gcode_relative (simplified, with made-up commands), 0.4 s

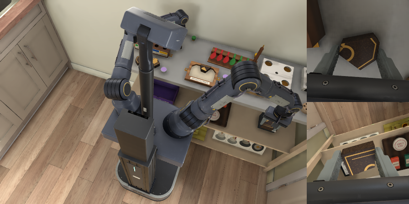R 194 -576 999, 0 -1 -100, 20 98 -1, 55. L 620 47 935, 0 0 -100, 99 -14 0, 63. Base. Camera -478 -198 2045, 48 18 -86, 36 -93 1

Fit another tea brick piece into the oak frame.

T1 G91 G1 X0.0 Y0.0 Z0.0 A0.0 B0.0 C0.0 S48.9
T2 G91 G1 X-3.6 Y-8.0 Z37.3 A0.1 B0.1 C-0.5 S56.7
